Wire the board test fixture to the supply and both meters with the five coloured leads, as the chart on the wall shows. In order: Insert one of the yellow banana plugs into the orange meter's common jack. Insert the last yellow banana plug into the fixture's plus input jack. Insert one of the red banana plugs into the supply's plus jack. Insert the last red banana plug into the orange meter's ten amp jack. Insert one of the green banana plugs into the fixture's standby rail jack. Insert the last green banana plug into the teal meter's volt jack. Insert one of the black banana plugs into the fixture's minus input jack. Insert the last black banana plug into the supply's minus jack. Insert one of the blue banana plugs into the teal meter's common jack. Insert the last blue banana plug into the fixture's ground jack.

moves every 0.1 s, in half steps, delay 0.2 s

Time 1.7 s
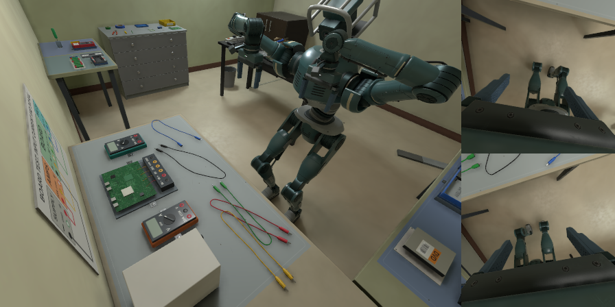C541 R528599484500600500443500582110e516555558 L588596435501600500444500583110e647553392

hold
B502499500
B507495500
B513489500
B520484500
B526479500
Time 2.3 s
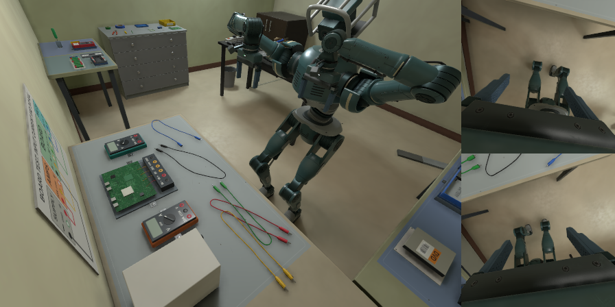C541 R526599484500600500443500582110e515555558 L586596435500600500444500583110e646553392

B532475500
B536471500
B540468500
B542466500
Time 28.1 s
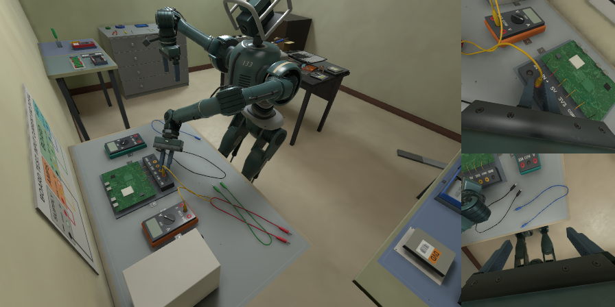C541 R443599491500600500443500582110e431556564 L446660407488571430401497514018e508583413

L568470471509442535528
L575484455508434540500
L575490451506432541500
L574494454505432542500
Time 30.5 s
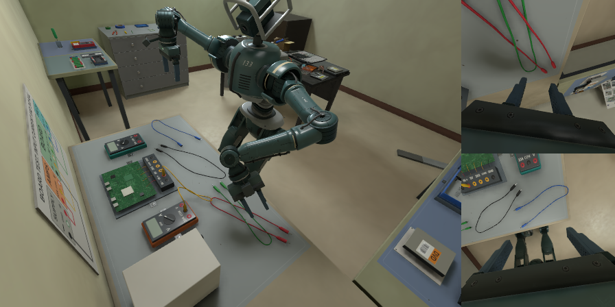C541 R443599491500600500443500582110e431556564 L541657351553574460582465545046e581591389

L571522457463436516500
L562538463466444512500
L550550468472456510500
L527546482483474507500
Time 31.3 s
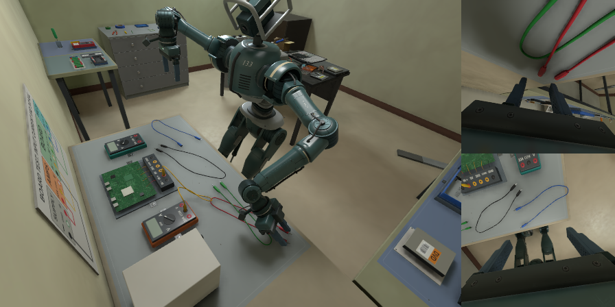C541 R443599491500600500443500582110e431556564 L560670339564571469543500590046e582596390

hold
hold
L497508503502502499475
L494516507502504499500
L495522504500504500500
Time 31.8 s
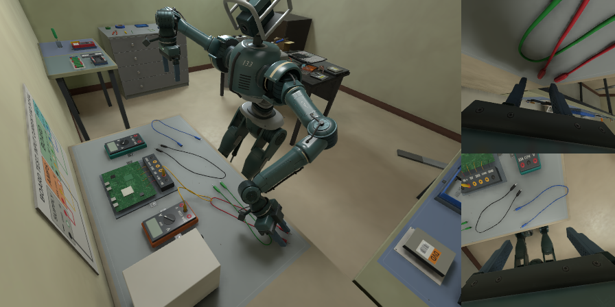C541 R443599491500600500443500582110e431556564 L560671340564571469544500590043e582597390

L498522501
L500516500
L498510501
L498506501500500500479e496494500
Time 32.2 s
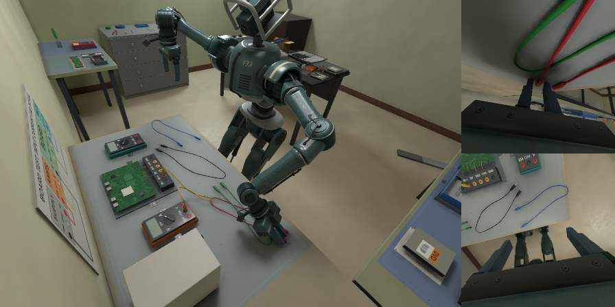C541 R443599491500600500443500582110e431556564 L559675340563571468545500589021e580598390

hold
hold
hold
hold
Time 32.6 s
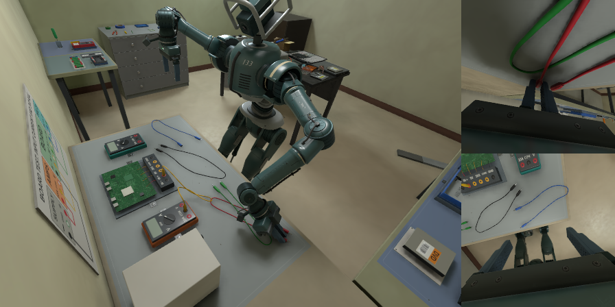C541 R443599491500600500443500582110e431555564 L560675341564570468545499589011e579597389

hold
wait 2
L498494494
L495478493502504504500
L492448497504510505500
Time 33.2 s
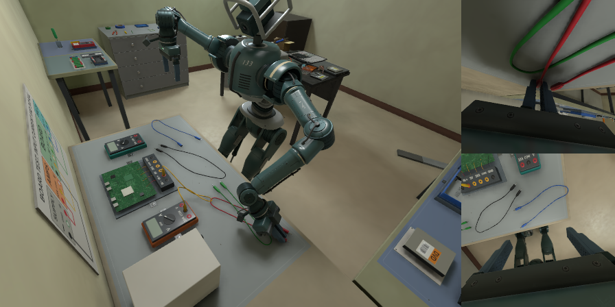C541 R443599491500600500443500582110e431555564 L559675341564570468545499589010e579597389

L481426497509520507500
L463440494517540510500
L444468491523558514500
L434486489522568517500
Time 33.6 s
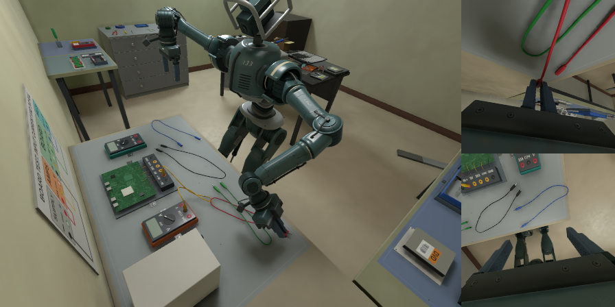C541 R443599491500600500443500582110e431555564 L554663340553576464560496580010e587593391

L433490489518572516500
L433492491513574514500
L433494491510576513500
L433498491505576511500
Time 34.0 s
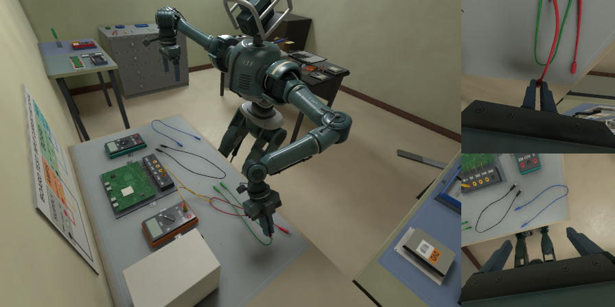C541 R443599491500600500443500582110e431555564 L540660338522587455593495537010e593592393

L431498492498576512500
L432500494492576512500
L434502493488574512500
L434502493481572512500
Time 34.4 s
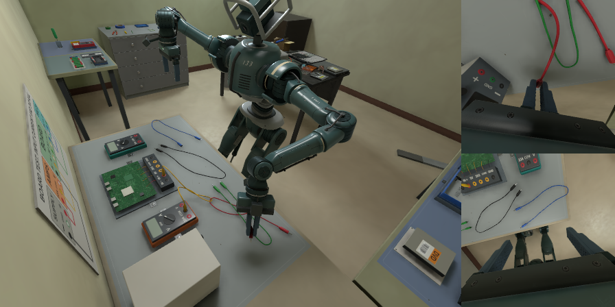C541 R443599491500600500443500582110e431555564 L527660336492588453599502487010e595592394

L434506493478572514500
L431512492473570514500
Re502500499 L431520490472562512500e473502488
L441526484480540509500
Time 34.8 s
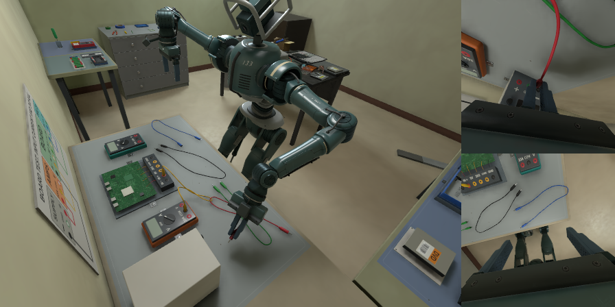C541 R443599491500600500443500582110e431555564 L510662335454577456573505432010e596593394

L456526477487520505500
L471526484
L483516490
L491508495
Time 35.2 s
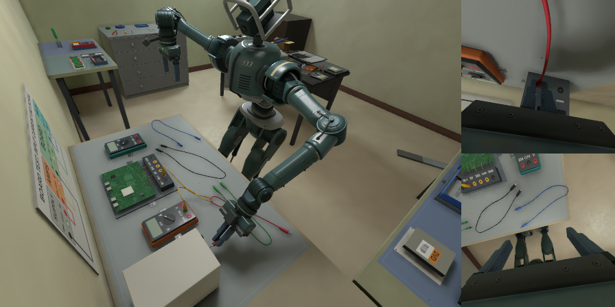C541 R443599491500600500443500582110e431555564 L500667331442570459558500418010e587595391

L497504497
L499502498
hold
hold
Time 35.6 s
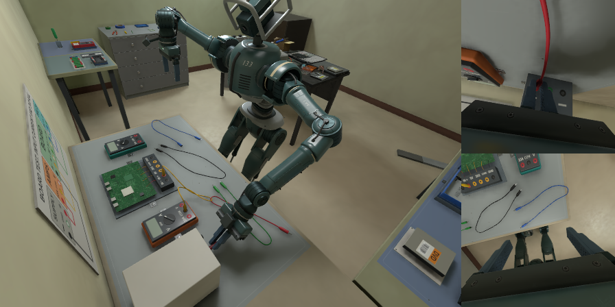C541 R443599491500600500443500582110e431555564 L499669330442571459558500418010e585595391

L495496498
L491494495
L491496493
L491500493
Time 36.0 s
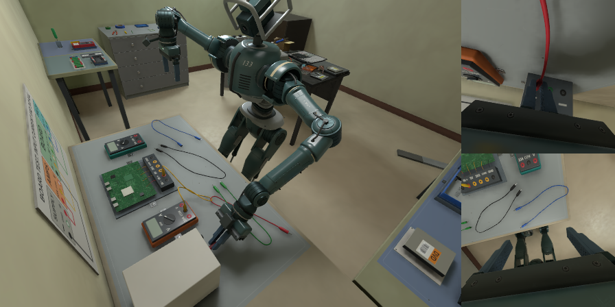C541 R443599491500600500443500582110e431555564 L498668330442571459558500418010e585595390

L491504495
L491506495500498500500
L491502493
L491500493
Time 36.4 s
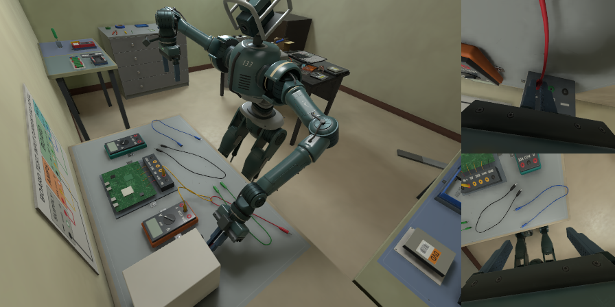C541 R443599491500600500443500582110e431555564 L496669329442571459558500419010e582595390

L487498490
L483498485
L480498484
L478498483
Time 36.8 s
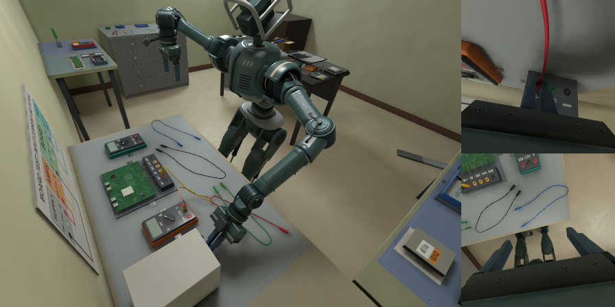C541 R443599491500600500443500582110e431555564 L494669327443571459558500419010e579596389

hold
L484498487
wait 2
L490498491
L493498494
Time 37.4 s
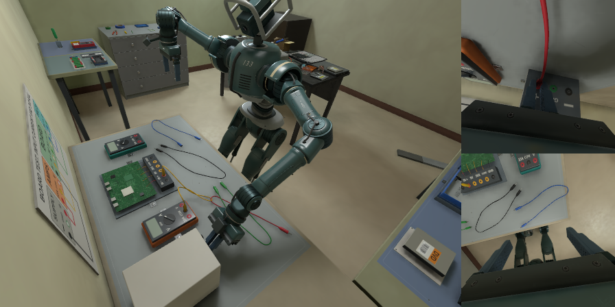C541 R444599491500600500443500582110e431555564 L493669327444572460558500419010e577596389

L497498497
L500498500
L501498502
hold
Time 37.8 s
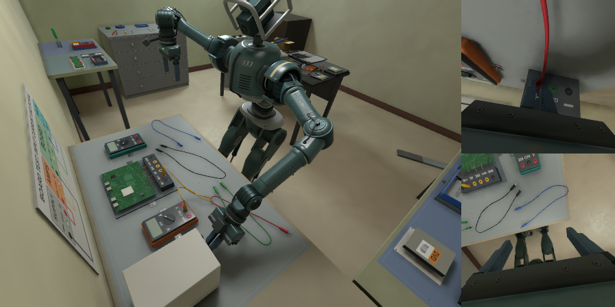C541 R443599491500600500443500582110e431555564 L493669327443571459558500419010e578596389

hold
L500498500500502500510
L499498498500502500508
L499500498500500500500
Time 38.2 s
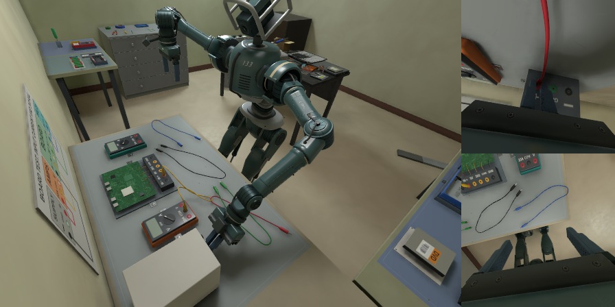C541 R443599491500600500443500582110e431555564 L493669327443571459559500419010e579596389

L500500500
L507490506
L517476510500498500500
L534456518504492498500
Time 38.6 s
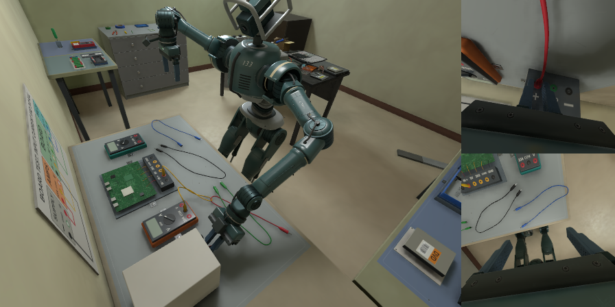C541 R443599491500600500443500582110e431555564 L493668327443571459558500419018e578596389

L550444526509482496528
L568454528518460492500
L582474524526440489500
L587488522525430487500
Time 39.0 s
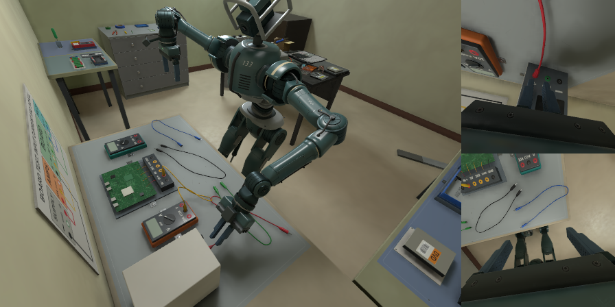C541 R443599491500600500443500582110e431555564 L504658332452575455571503429027e591592392

L587494522521426487500
L588498524515424489500
L587502526509424490500
L589506525504424490500
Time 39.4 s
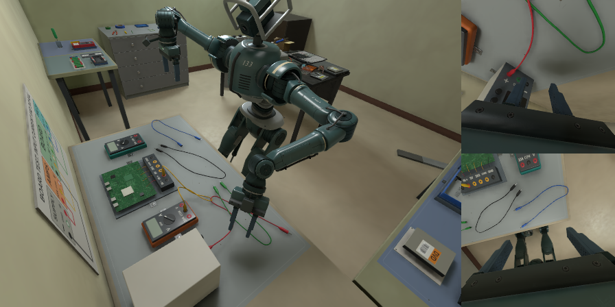C541 R443599491500600500443500582110e431555564 L521655336481585450595504470046e596592394

L588508524500424489500
L587512526495424487500
L588516528488424488500
L588520528484426487500
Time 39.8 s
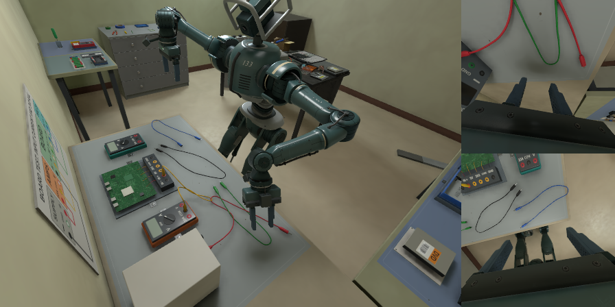C541 R443599491500600500443500582110e431555564 L540656341516585450596497526046e599592396

L583524526479428487500e488500492
L568538521479442487500e480502489
L551552518483458490500e477506488
L530548509490476496500
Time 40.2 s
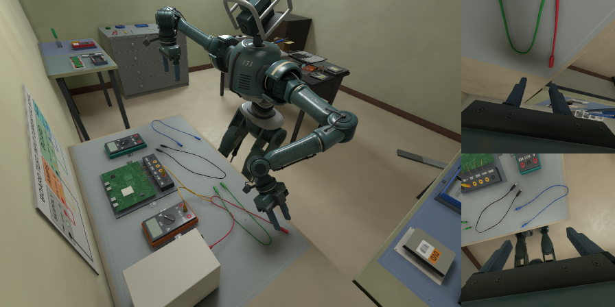C541 R443599491500600500443500582110e431555564 L560662347552574457566498575046e596593394

L510534502497490499500
L501522502
L498510501500500500500
L500504500
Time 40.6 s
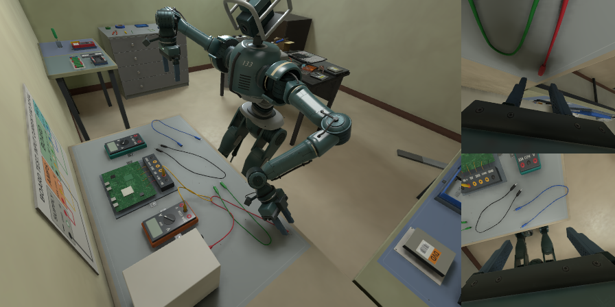C541 R443599491500600500443500582110e431555564 L564670348558571460557500582046e593594393

hold
hold
hold
L495508504500498500475
L492516508500496500500
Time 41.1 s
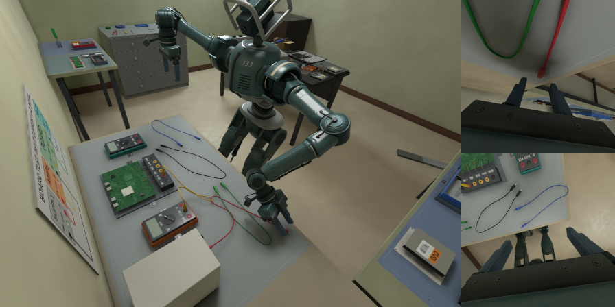C541 R443599491500600500443500582110e431555564 L564671348558571460557500582046e592594393

L494522507
L499522503
L500516500
L499510498
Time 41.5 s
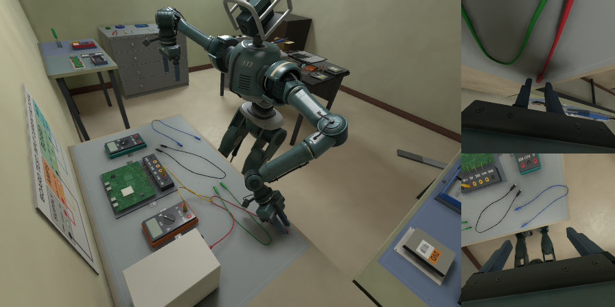C541 R443599491500600500443500582110e431555564 L563674350559571461555500583021e590595392

hold
hold
L500506500501500502479
hold
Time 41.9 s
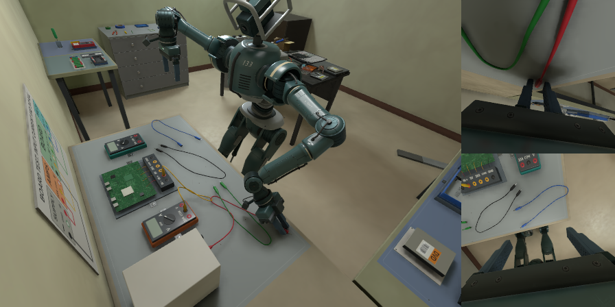C541 R443599491500600500443500582110e431555564 L563675349559570461555500583021e589596392

hold
hold
hold
hold
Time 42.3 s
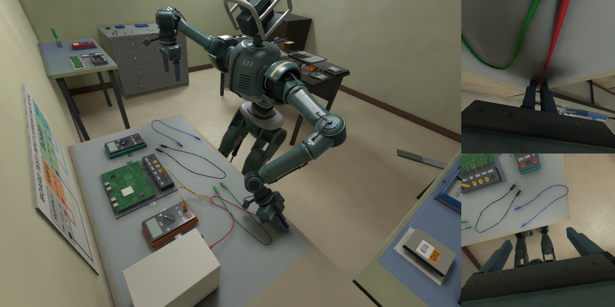C541 R443599491500600500443500582110e431555564 L563675350560570462555499584010e589596392

L495494493
L495476493
L490446498500500506500
L475422502499498513500
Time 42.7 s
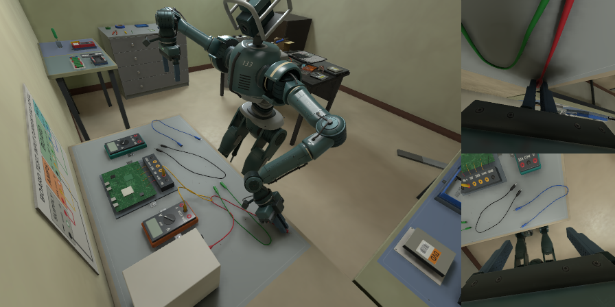C541 R443599491500600500443500582110e431556564 L562674349559571461555500583010e589595392

L439422504497494534500
L402434505497492554500
L380444503499488564500
L372450504503486568500
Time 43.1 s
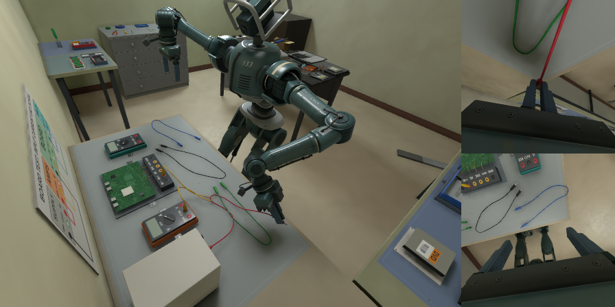C541 R443599491500600500443500582110e431555564 L549658350541583462550515585010e595592394

L368458506508484570500
Re500500500 L363460506511484571500e482486493
L362464506515482572500
L361468509521482571500
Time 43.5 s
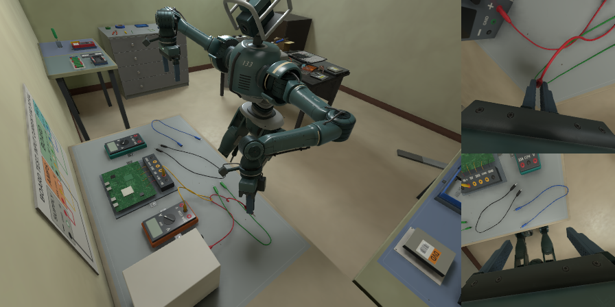C541 R443599491500600500443500582110e431555564 L524649351504595468530530591010e593591393

L359476510526482572500
L360482507530484570500
L367496509532486565500
L382512509532488556500
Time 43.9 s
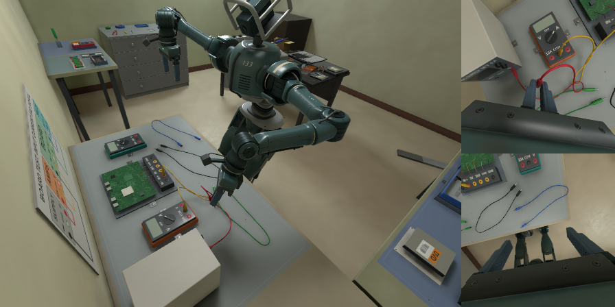C541 R443599491500600500443500582110e431555564 L493642353458589481502522598010e587589391

L424536504522494536500
L467556499510498518500e479516496
L491560499503498507500e488512498
L499552498e491516499
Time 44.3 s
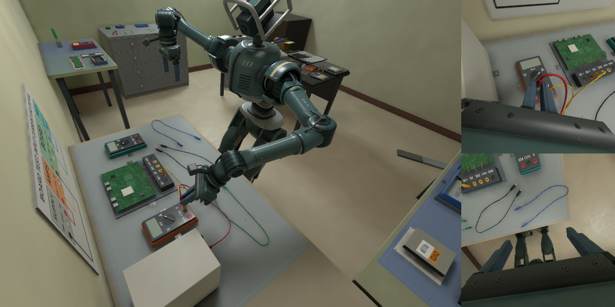C541 R443599491500600500443500582110e431555564 L472647355431572494491501600010e578594389

L501544502
L502530499
L502520499
L500510500
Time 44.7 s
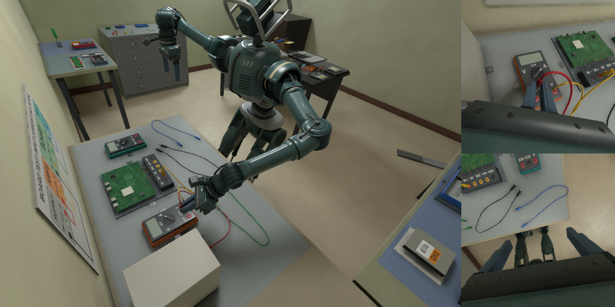C541 R443599491500600500443500582110e431555564 L472657355429571494491500600010e576597389

hold
hold
L508504503
L514508507
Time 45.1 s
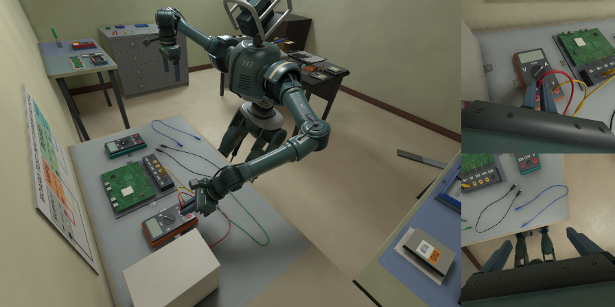C541 R443599491500600500443500582110e431555564 L472659355430571494491500600010e575598389

L518510507
L518510507
L518510507
L518510506
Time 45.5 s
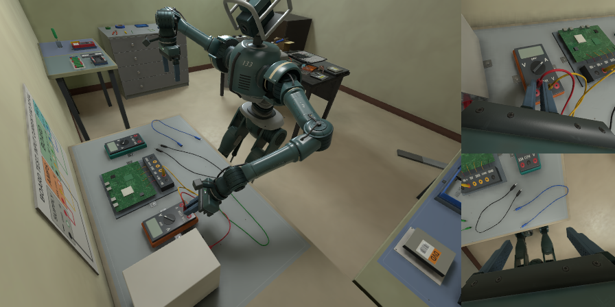C541 R443599491500600500443500582110e431555564 L475660356430571494491500600010e578598389

L510510502
L501510502
L496510500
L493510499
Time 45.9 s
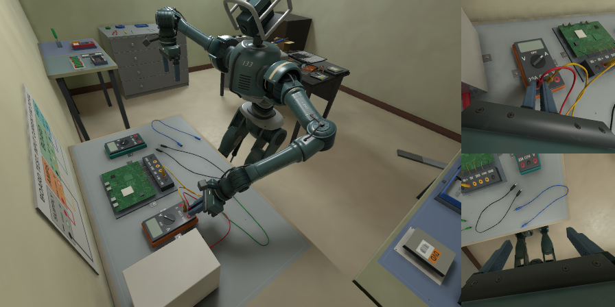C541 R443599491500600500443500582110e431555564 L478663357430571494491500600010e581598390

L496512500
L499514503
L501518502
L500524500499500498500
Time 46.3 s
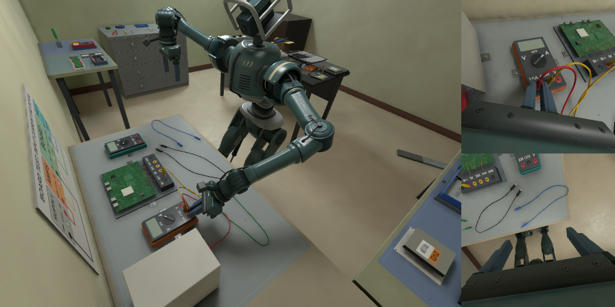C541 R443599491500600500443500582110e431555564 L477664357429571493491500600010e579599389

L500528500
L500530500
L500528500
hold
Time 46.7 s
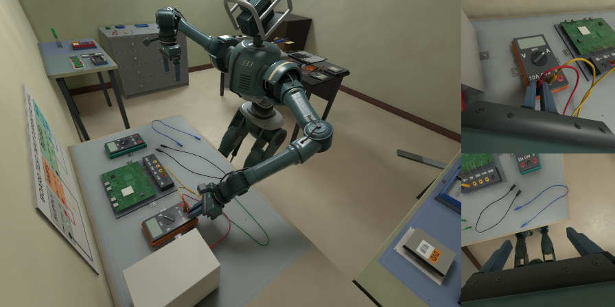C541 R444599491500600500443500582110e431555564 L477667357429570493490501600010e579600389

hold
L500520500
L500512500
L498504501
L498498501
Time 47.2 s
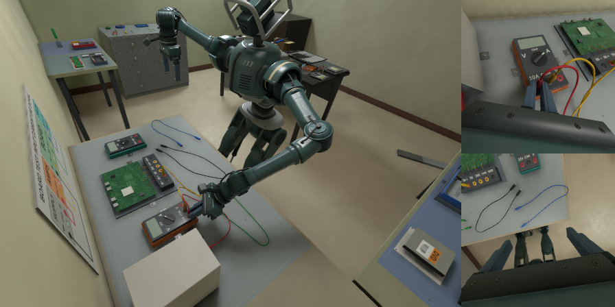C541 R444599491500600500443500582110e431556564 L477667357429570493490501600010e579600390

hold
hold
L500500500501500502510
L500500500501500502508
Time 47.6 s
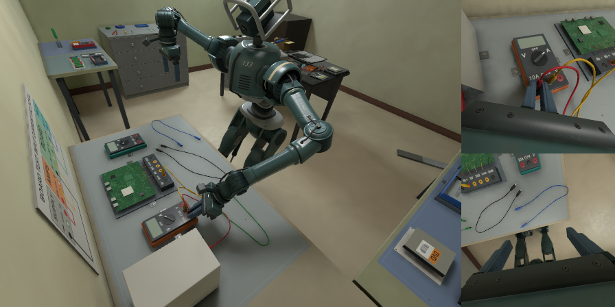C541 R443599491500600500443500582110e431556564 L477667357430571493490501600010e579599389

L500502500
L502500499
L507490501
L516474502
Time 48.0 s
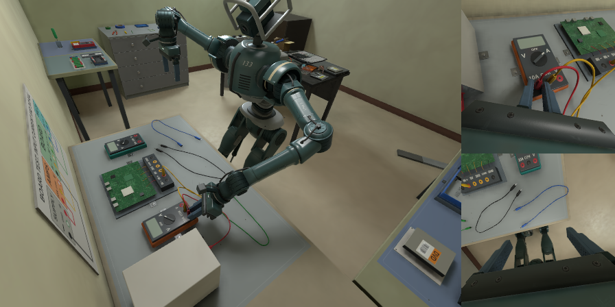C541 R443599491500600500443500582110e431555564 L477667357430571493490500600018e579600389

L533454501497502497500
L548442501493504490528
L563456495481510471500
L574478486468516450500
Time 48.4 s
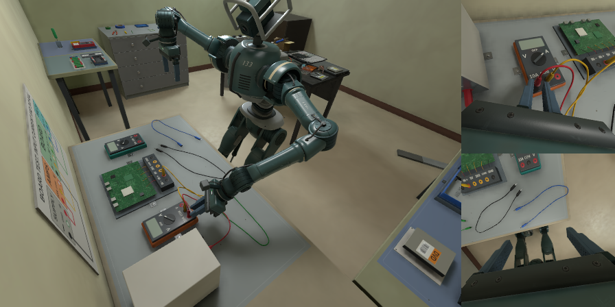C541 R443599491500600500443500582110e431555564 L481661357430571493491501600018e584597390

L577496481464520439500
L576504479466522436500
L576510479472524434500
L577514481476526432500
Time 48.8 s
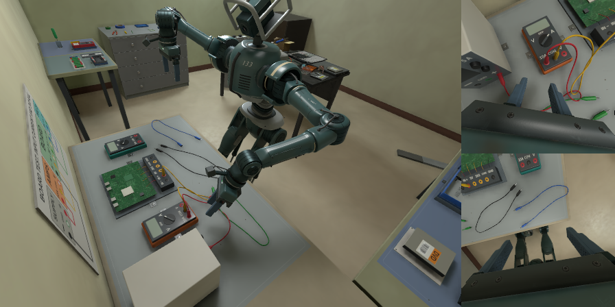C541 R443599491500600500443500582110e431555564 L498655354459589481509525596046e589592392

L577516481481528430500
Re500500500 L577516481487528429500e464490491
L577520483492526430500
L575524481495524431500
